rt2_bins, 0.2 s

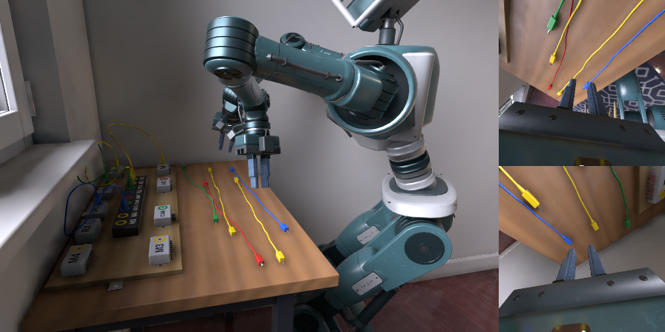R 520 -62 860, 31 -26 -91, 93 28 24, 23. L 286 232 858, -18 31 -93, -54 -83 -17, 23. Base. Camera 23 972 1155, 35 -89 -30, -93 -37 0

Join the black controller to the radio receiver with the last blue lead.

0 118 125 117 109 133 148 202 104 131 116 131 146 112 202 128 128 128
